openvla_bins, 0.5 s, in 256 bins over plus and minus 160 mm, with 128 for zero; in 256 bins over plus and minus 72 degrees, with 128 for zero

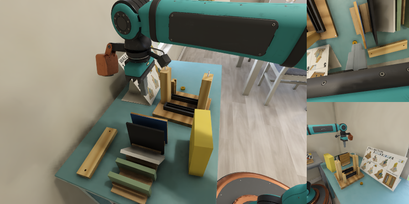R -31 -36 507, 7 74 67, -36 64 -67, 0. Camera 581, -7 -74 -67

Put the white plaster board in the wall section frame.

126 133 126 129 128 128 65
